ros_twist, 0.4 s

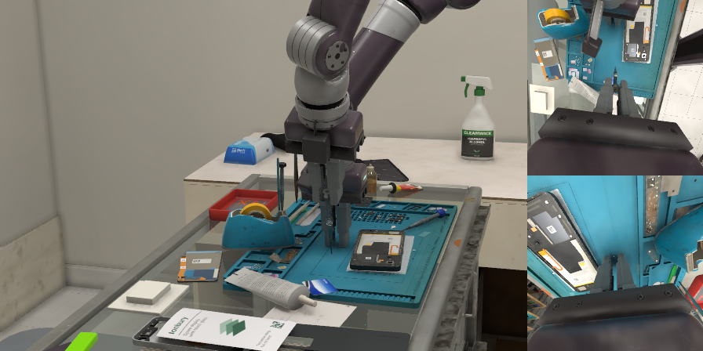R 464 125 17, 0 -14 -99, 100 0 0, 12. L 433 289 143, 6 -34 -94, -100 2 -7, 14. Base. Camera 121 1414 486, 33 -91 -26, -94 -33 -3

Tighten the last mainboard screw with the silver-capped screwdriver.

right_twist: {linear: {x: -0.002, y: 0.000, z: -0.002}, angular: {x: 0.00, y: 0.00, z: -0.02}}
right_gripper: {position: 0.006}
left_twist: {linear: {x: -0.001, y: 0.000, z: 0.000}, angular: {x: 0.00, y: 0.00, z: 0.00}}
left_gripper: {position: 0.000}
cmd_vel: {linear: {x: 0.000, y: 0.000}, angular: {z: 0.000}}
